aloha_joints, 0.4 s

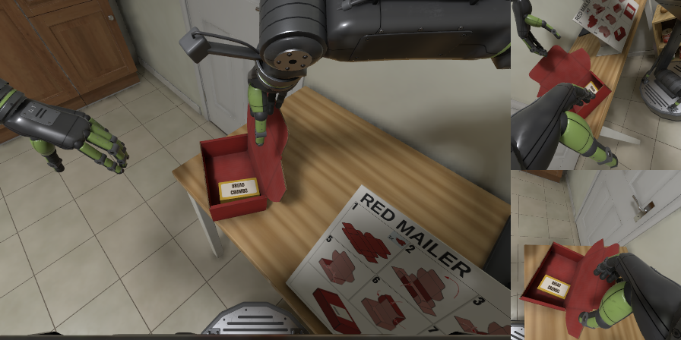R joints 109 24 -94 113 77 -81 89, 435 -3 1096, -12 5 -99, 99 6 -12, 69, tips 15 5 124, 20 89 126, 4 89 125, -12 89 121, -27 91 108. L joints 55 76 -46 103 119 -86 -65, 380 323 1034, -1 -2 -100, 1 100 -2, 96, tips 16 13 123, 21 -106 124, 4 -106 126, -13 -107 122, -27 -101 104. Torso joints 459. Base. Head 0 54. Camera 96 3 1418, 58 0 -81, 0 -100 0
[0.957, 1.322, -0.807, 1.792, 2.073, -1.494, -1.134, 1.00, 0.016, 0.013, 0.123, 0.021, -0.106, 0.124, 0.004, -0.106, 0.126, -0.013, -0.107, 0.122, -0.027, -0.101, 0.104, 1.906, 0.415, -1.649, 1.967, 1.348, -1.417, 1.547, 0.72, 0.015, 0.005, 0.124, 0.020, 0.089, 0.126, 0.004, 0.089, 0.125, -0.012, 0.089, 0.121, -0.027, 0.091, 0.108, 0.459, 0.000, 0.000, 0.000, 0.000, 0.944]

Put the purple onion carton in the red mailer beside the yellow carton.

[0.956, 1.322, -0.807, 1.790, 2.073, -1.495, -1.137, 1.00, 0.015, 0.012, 0.124, 0.021, -0.105, 0.124, 0.004, -0.107, 0.126, -0.013, -0.107, 0.121, -0.028, -0.105, 0.102, 1.925, 0.710, -1.609, 2.002, 1.481, -1.419, 1.336, 0.72, 0.015, 0.004, 0.124, 0.020, 0.089, 0.125, 0.004, 0.089, 0.125, -0.012, 0.089, 0.121, -0.027, 0.092, 0.108, 0.459, 0.000, 0.000, 0.000, 0.000, 0.944]
